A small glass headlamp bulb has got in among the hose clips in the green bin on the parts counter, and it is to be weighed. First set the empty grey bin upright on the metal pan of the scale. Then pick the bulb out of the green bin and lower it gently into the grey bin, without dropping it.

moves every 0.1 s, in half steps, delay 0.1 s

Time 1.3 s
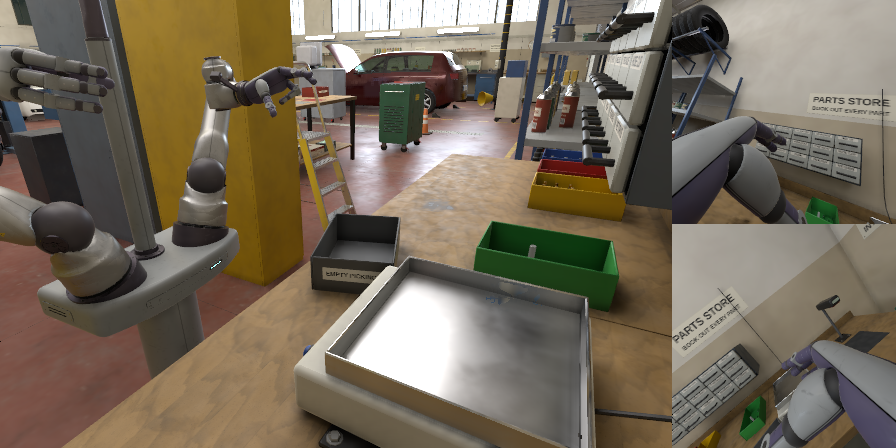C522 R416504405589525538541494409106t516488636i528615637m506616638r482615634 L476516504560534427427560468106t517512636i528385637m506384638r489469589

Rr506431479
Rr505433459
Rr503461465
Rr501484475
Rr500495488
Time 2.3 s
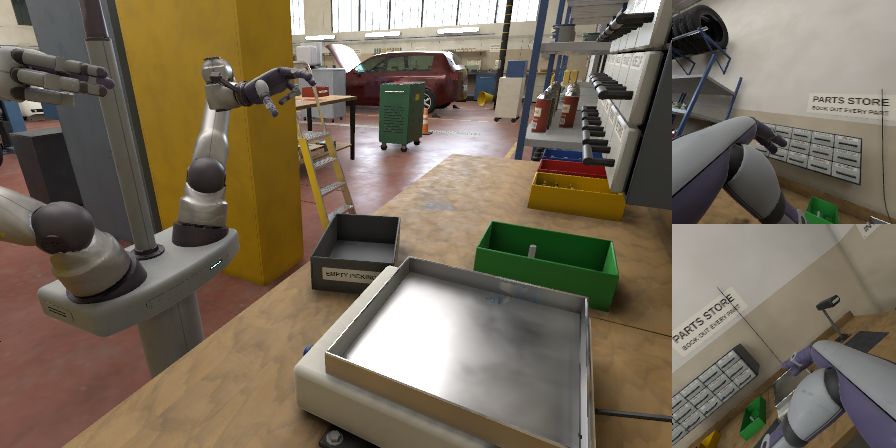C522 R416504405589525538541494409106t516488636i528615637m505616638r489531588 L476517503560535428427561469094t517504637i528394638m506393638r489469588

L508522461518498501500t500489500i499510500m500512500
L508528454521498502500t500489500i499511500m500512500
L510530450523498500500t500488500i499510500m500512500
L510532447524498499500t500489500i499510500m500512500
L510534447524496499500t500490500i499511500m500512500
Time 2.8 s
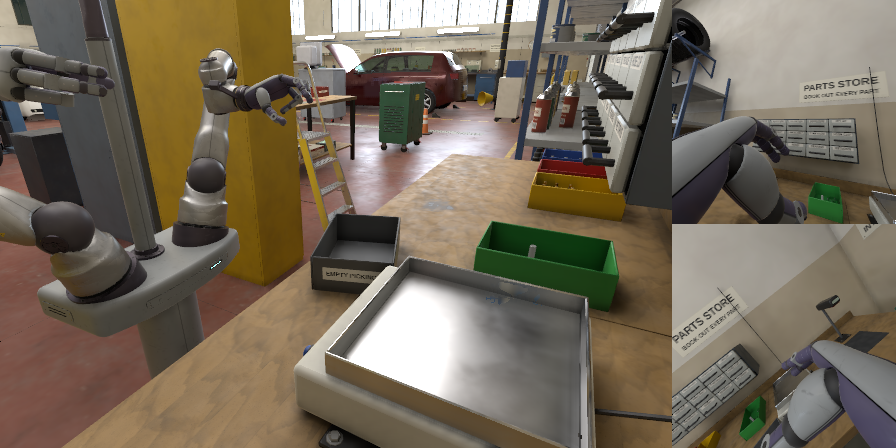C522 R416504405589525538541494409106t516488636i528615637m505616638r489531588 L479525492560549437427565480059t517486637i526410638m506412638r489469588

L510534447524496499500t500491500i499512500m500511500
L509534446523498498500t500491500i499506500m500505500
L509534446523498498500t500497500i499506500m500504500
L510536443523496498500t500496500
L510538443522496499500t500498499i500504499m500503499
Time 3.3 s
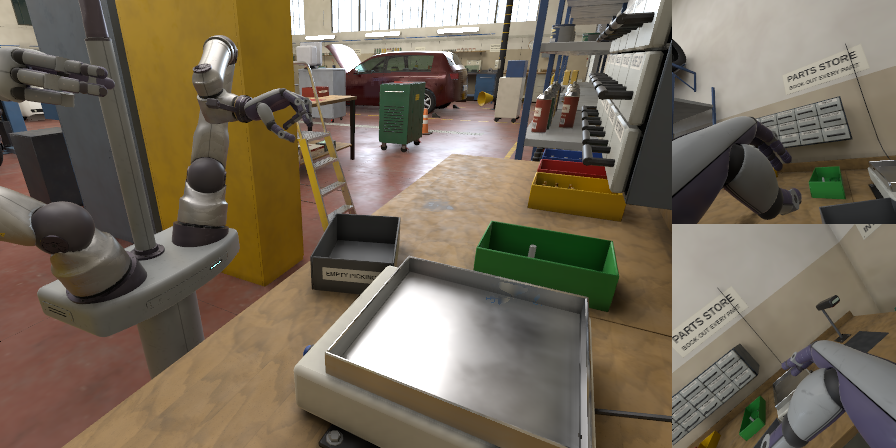C522 R416504405589525538541494409106t516488636i528615637m505616638r489531588 L482535478563561451428569493035t517475637i525423638m505424638r489469588

L511538442520498497500t500491498i500505498m500505498r500501496
L510538443519496496500t500499500i500500499m500499500r500501500
L510538440519496496500i500498501m500498501r500500501
L510538443519496496500
L511538444516496495500
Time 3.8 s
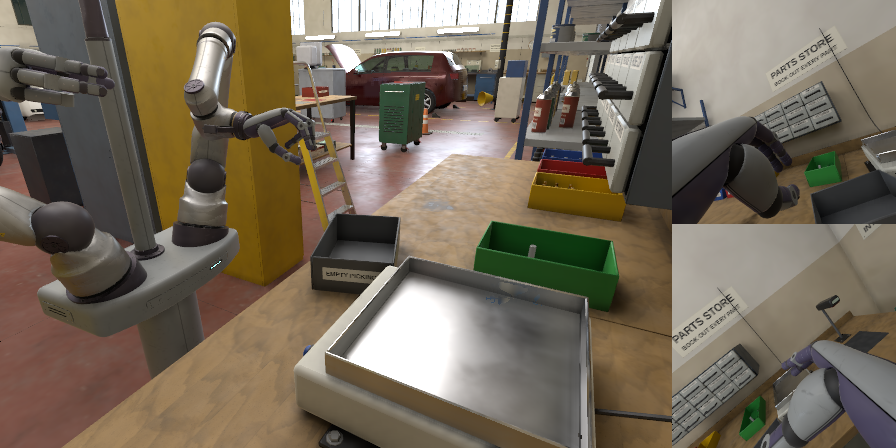C522 R416504405589525538541494409106t516488636i528615637m505616638r489531588 L486546461566567468430571505030t517472637i525425638m505425638r489470588

L510538443515498494500
L510538443512498493500
L510540443512496493500
L510542443511496494500
L510540443510496493500
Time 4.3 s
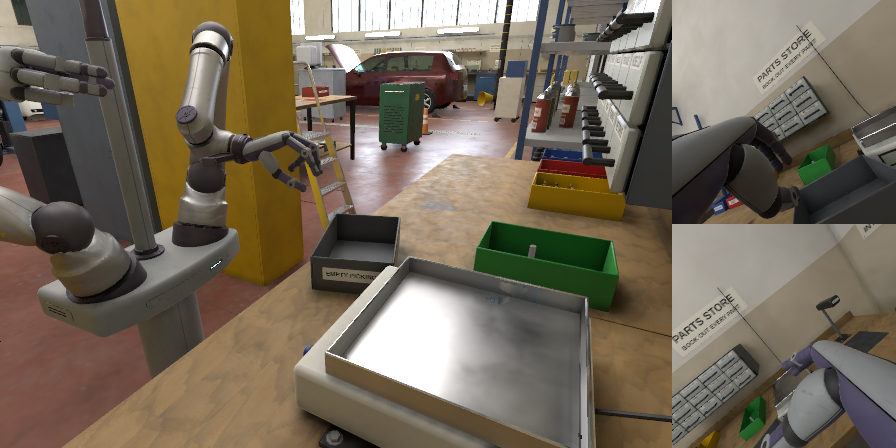C522 R416504405589525538541494409106t516488636i528615637m506616638r489531588 L489556448570567478433574511031t517472637i525425638m505425638r489469588

L509536448507496492500
L508534454505496494500
L508526467504496495500
L503518478
L502508489502500499500
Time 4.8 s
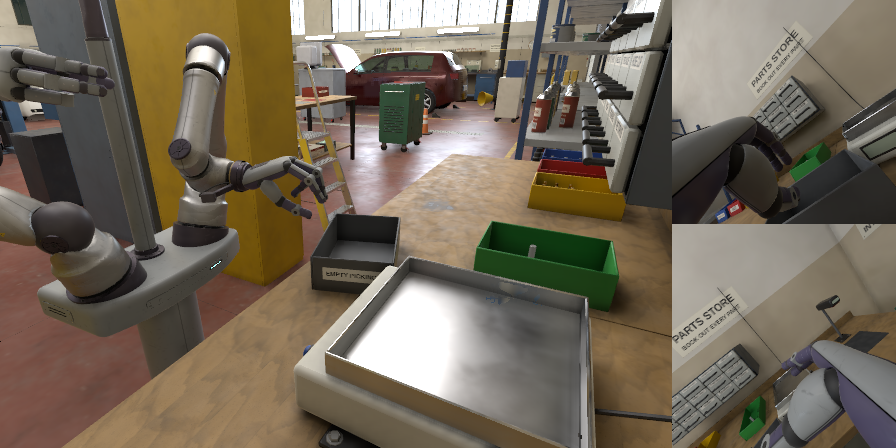C522 R416504405589525538541494409106t516488636i528615637m506616638r489531588 L491565436575565484437576513031t517472637i525425638m505425638r489469588

hold
hold
L500500500
L503506500
L506516498
L512528499
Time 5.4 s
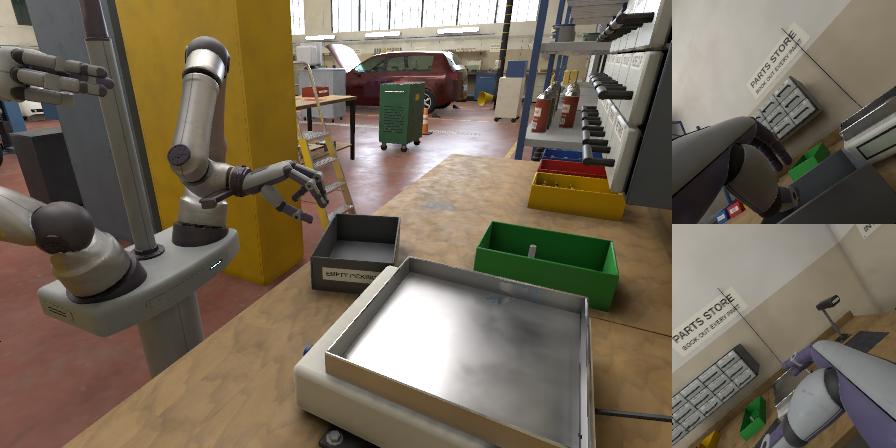C522 R416504405589525538541494409106t516488636i528615637m506616638r489531588 L492566435575564484437576513031t517472637i525425638m506425638r489469588

L514540499
L516548498500502500500
L516554498
L512548499
L509540498
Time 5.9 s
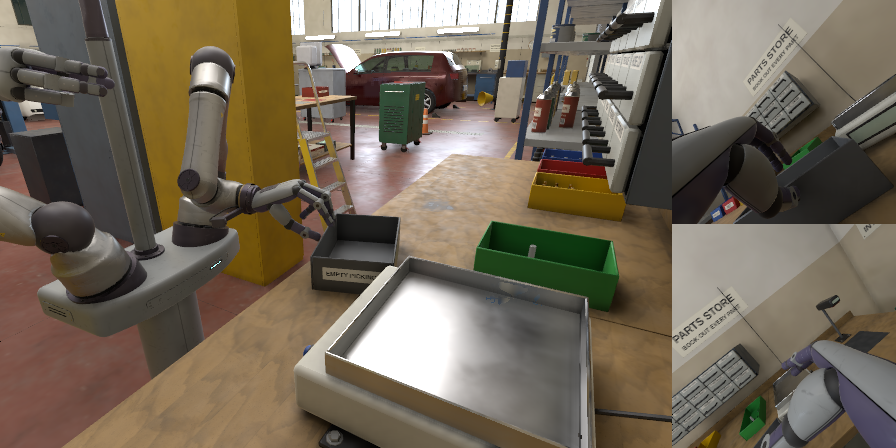C522 R416504405589525538541494409106t516488636i528615637m506616638r489531588 L496578435575565484437576514031t517472637i525425638m505425638r489469588

L504526499
L503516500
hold
L500502500
hold
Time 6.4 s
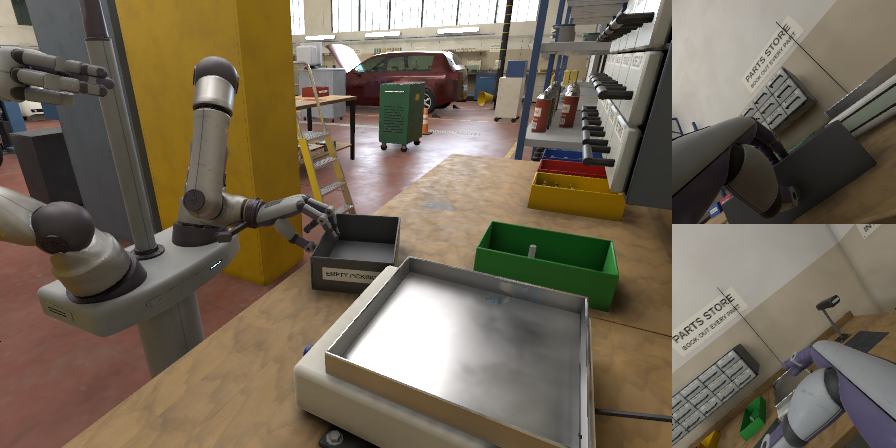C522 R416504405589525538541494409106t516488636i528615637m506616638r489531588 L497583435575565484437576514031t517472637i525425638m505425638r489469588

hold
Lt500495500i499507500m500505500
hold
Lt500499500i499507500m500506500
Li500505500m500505500
Li500502499m500505500
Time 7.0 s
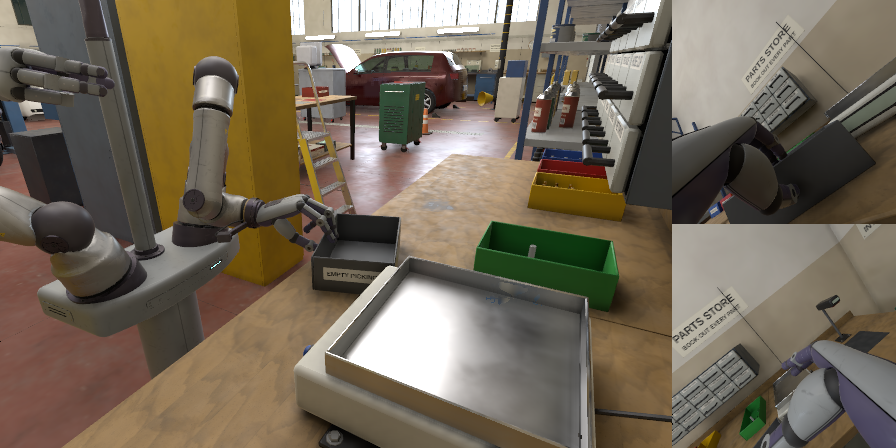C522 R416504405589525538541494409106t516488636i528615637m505616638r489531588 L496583435575565484437576514022t517470637i524431639m506431638r489469588

Lt500501500m500505500
Lm500505500
Lm500505500
Lm500506500
Lt500495499i500502499m500501499r500500499
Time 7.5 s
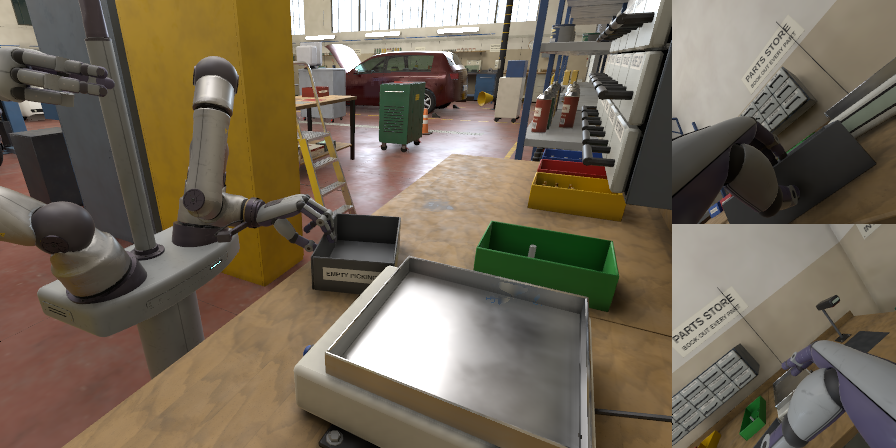C522 R416504405589525538541494409106t516488636i528615637m506616638r489531588 L496583435575565484437576514019t516471637i524432638m505438639r489469588

Lt501491498i500504499m500502498r500501496
Lr500502495
Lm500503498r500501495
Lr500501495
Lt500494499r500501495
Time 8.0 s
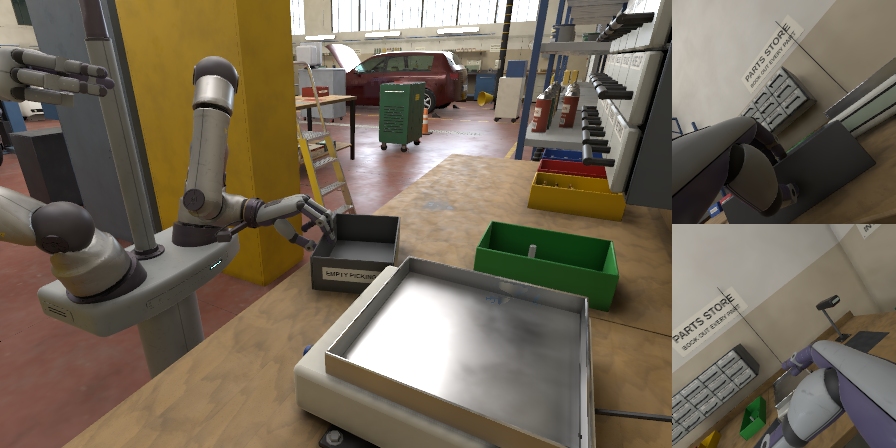C522 R416504405589525538541494409106t516488636i528615637m506616638r489531588 L496583435574565484437576514016t517468636i524433638m506439637r489471582

Lr500501495
Lr500501495
L500496500
L500490500r500500496
L500474500
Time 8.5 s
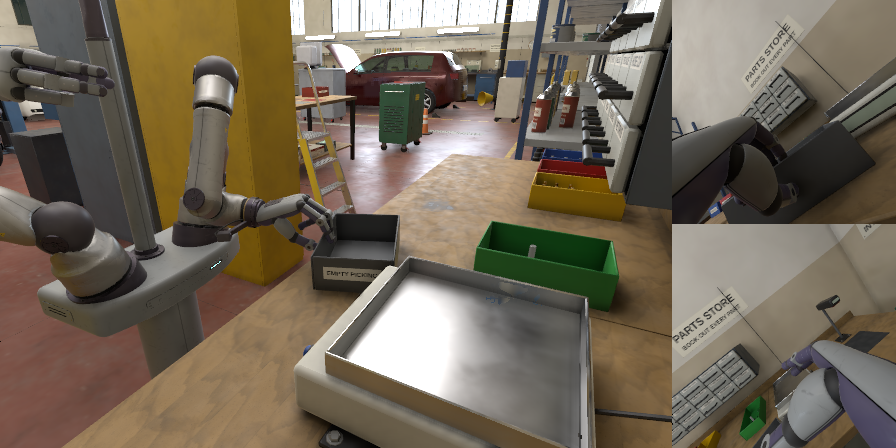C522 R416504405589525538541494409106t516488636i528615637m506616638r489531588 L496582435574565484437576514015t516468637i524434637m506439637r489472574

L497454500
L494434499499502498500
L492418499
L489408498500502500500
L488406494500504500500
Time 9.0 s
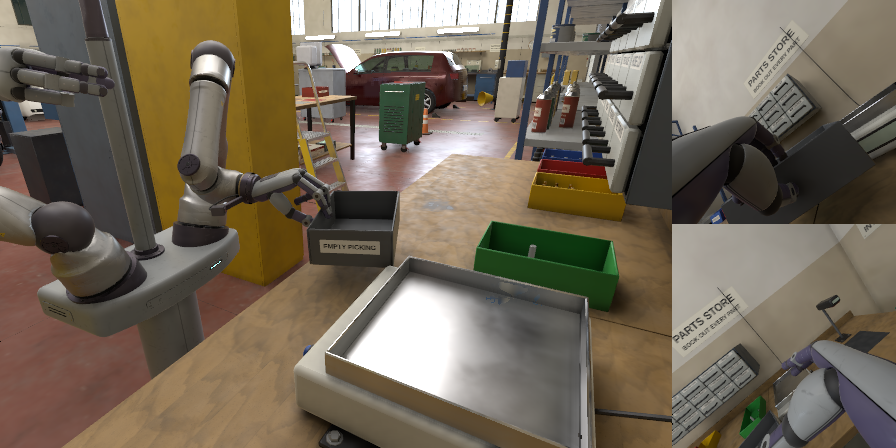C522 R416504405589525538541494409106t516488636i528615637m505616638r489531588 L495564434574565483437576515014t516467637i524434637m505439637r489472573

L495416484499506498500
L503434468499506498500
L513456448500508500500
L525476426500510500500t501494499i500503499m500501500r500499499
L532492413499510498500
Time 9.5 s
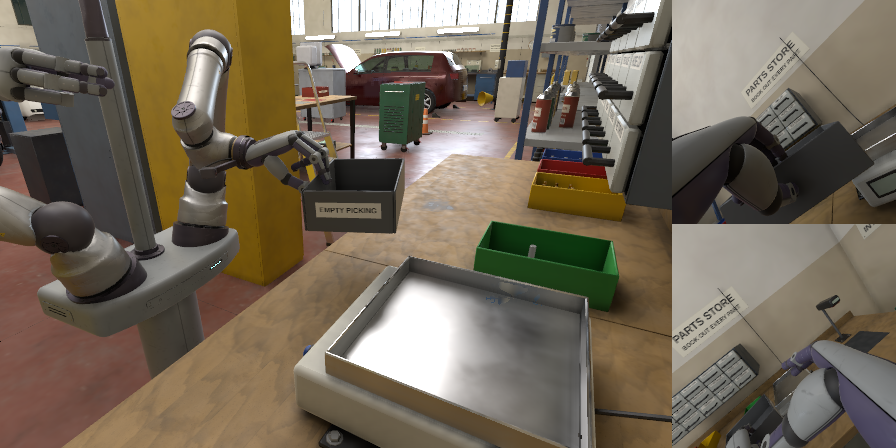C522 R416504405589525538541494409106t516488636i528615637m506616638r489531588 L497549423573565478438576519014t516467637i524434637m506440637r489472573

L536500405499510498500
L538502404499512498500
L538504404499512498500t500494499i500503500m500503500
L539504406499512498500
L538504404499512498500
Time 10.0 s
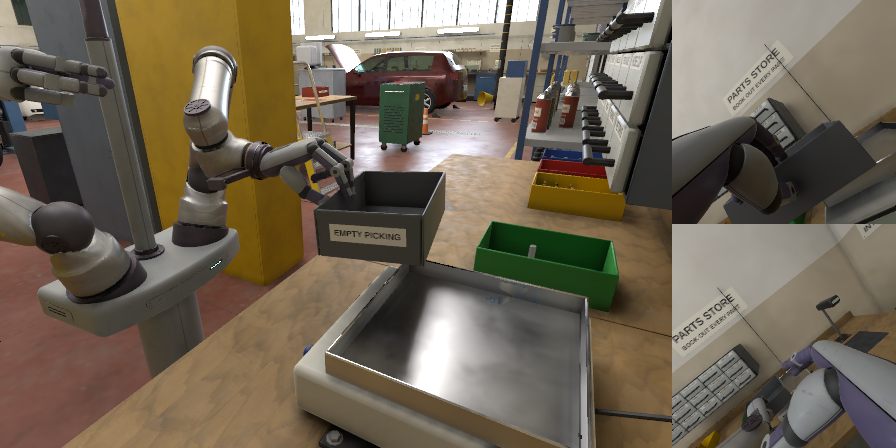C522 R416504405589525538541494409106t516488636i528615637m505616638r489531588 L508549397571565472440576525012t516466637i524435638m505440638r489471572

L538504404499512498500t500493498i500504499m500503498
L539506406499512498500
L537504410497510500500
L534504415497510500500
L531506424499510498500
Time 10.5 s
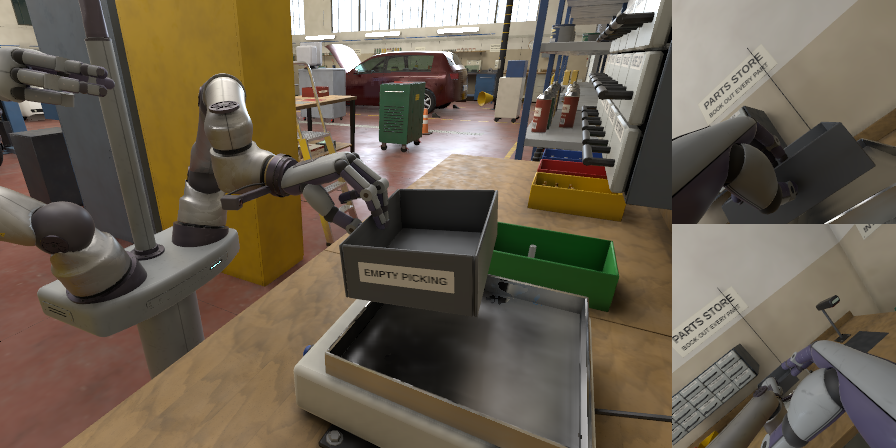C522 R416504405589525538541494409106t516488636i528615637m506616638r489531588 L518550371567565465442576530010t516465636i524436637m506441637r489471572

L528506434499510498500
L522508446499508498500
L514508462
L509510476496504498500
L508510487
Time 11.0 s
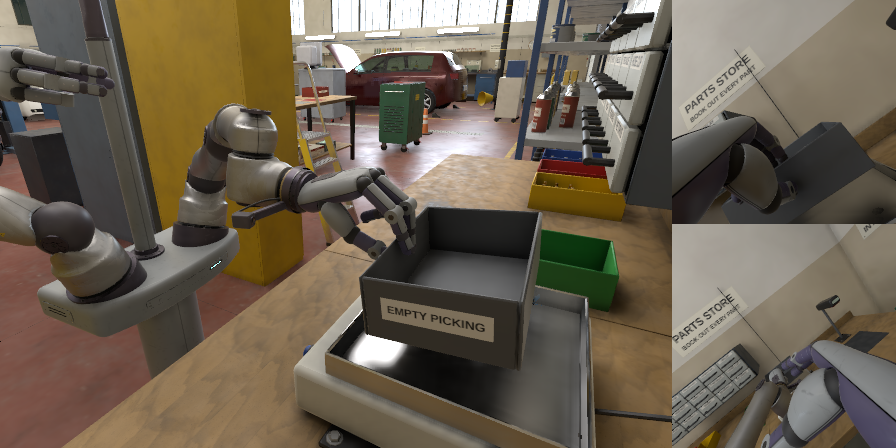C522 R416504405589525538541494409106t516488636i528615637m506616638r489531588 L523551360566565462444576533010t516465636i524436637m505441637r489471572

L505508494
L500504497
hold
hold
hold
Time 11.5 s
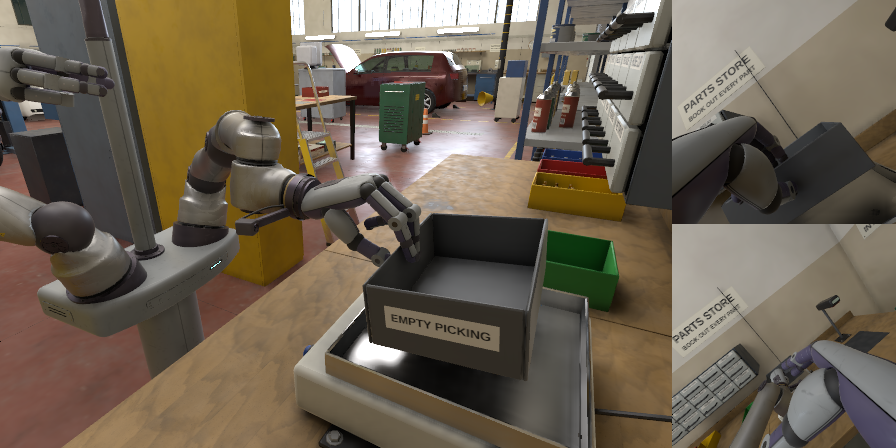C522 R416504405589525538541494409106t516488636i528615637m506616638r489531588 L523552359566564461445577532010t516465636i524436637m506441637r489471572

L501502502502500503500
L502506503505502506500
L504514505506502511500
L502520506507504512500
L502528506507504512500
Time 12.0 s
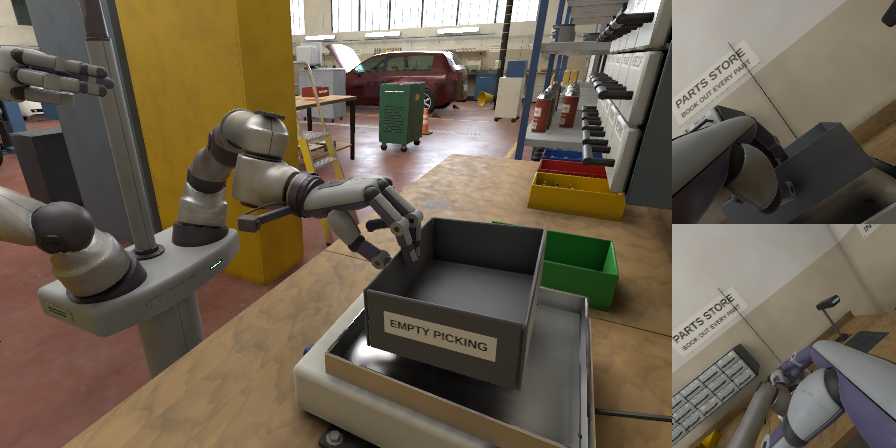C522 R416504405589525538541494409106t516488636i528615637m506616638r489531588 L523556360560570462440571537010t516465636i524436637m505441637r489471572

L502532506504502509500
L500534503502502506500
L500528500t501494499i500503499m500502500
L500518500
L500512500t501495499m500501500
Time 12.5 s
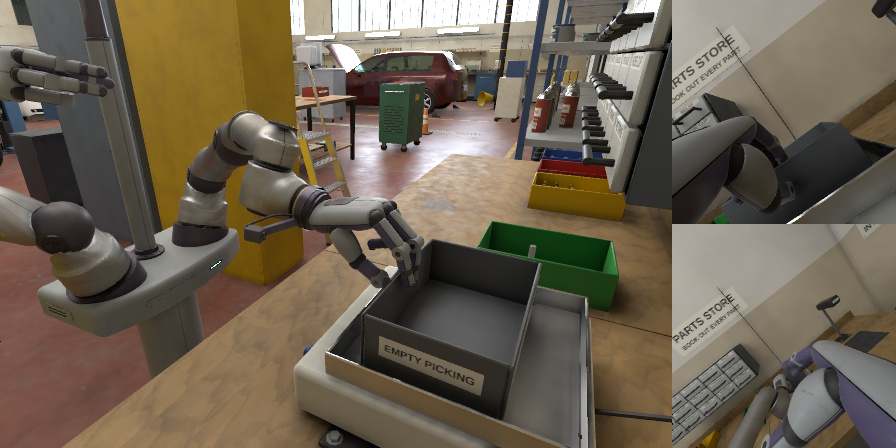C522 R416504405589525538541494409106t516488636i528615637m505616638r489531588 L523564361556574463437567539009t516464636i524437637m505441638r489471572

Lt500499500i500501500
Lt500501500i500499500m500500499
Lt500502500i500499500m500499499
Lt500503500i500498500m500498499
Lt500504500i500498500m500497500
Lt500505500i501495500m500494500r500500503
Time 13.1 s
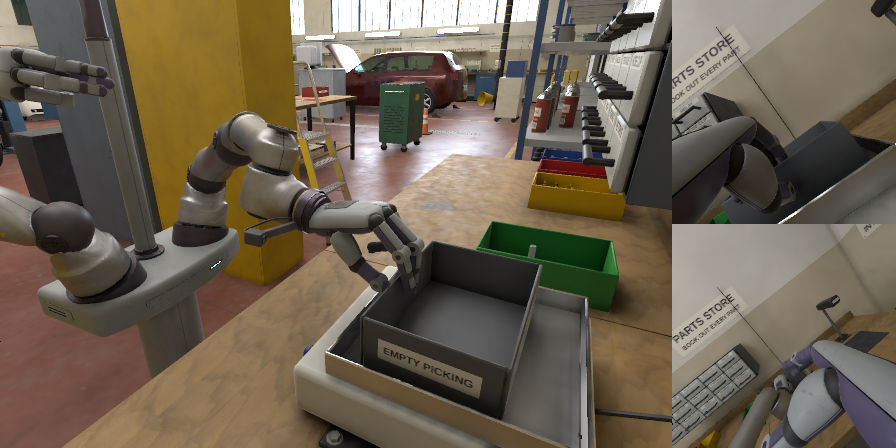C522 R416504405589525538541494409106t516488636i528615637m505616638r489531588 L523564361556574463437567539014t516467636i524434638m506439637r489471572

Li500495500m500491500r500500508
Lt501500500m500492500r500499512
hold
Lr500499507
Lr500499504
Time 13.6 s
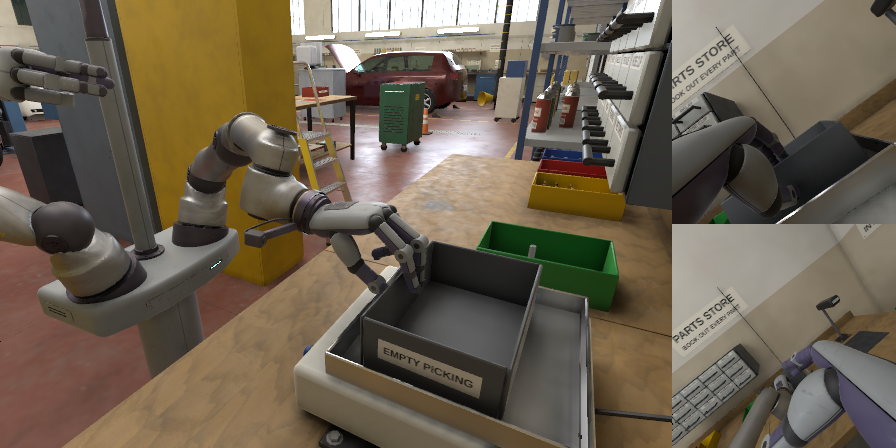C522 R416504405589525538541494409106t516488636i528615637m506616638r489531588 L523564361556574463437567539024t517469636i524429638m505429637r489470584

Lr500499503
hold
hold
L500498500t500501500i500498500m500498500
L500494500t500503500i500497500m500497500
L497484502
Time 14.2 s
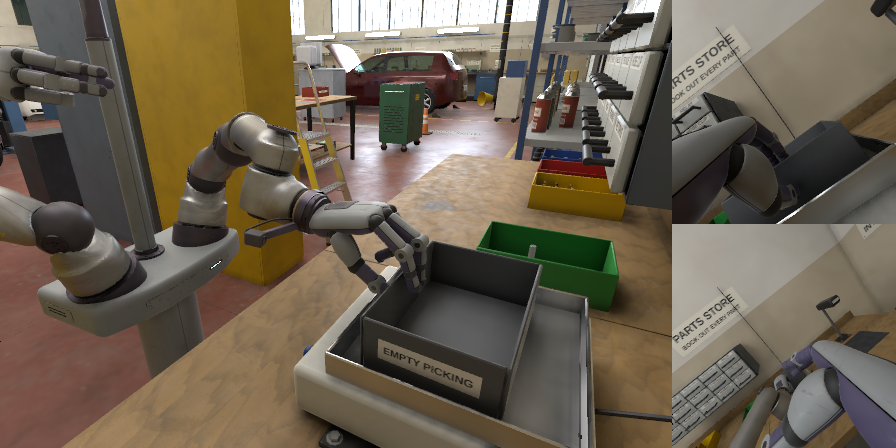C522 R416504405589525538541494409106t516488636i528615637m505616638r489531588 L523564361556574463437567539027t517470636i524427638m505427637r489469588

L494474505i500498500
L496462515
L503458528
L516454545499498498500
L528458561498498497500
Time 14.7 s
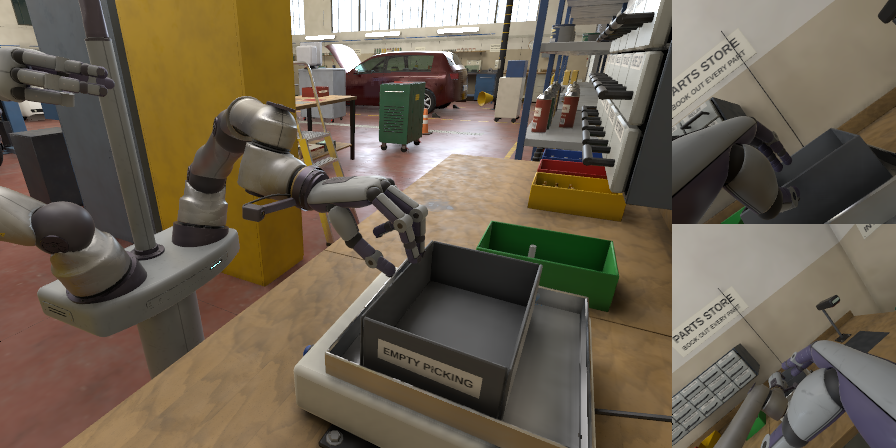C522 R416504405589525538541494409106t516488636i528615637m506616638r489531588 L524554367557573463437568538030t517472636i525425638m506426637r489469588

L542464579
L550476587499500496500
L557484592499498496500
L557490590498498497500
L563498590498498497500
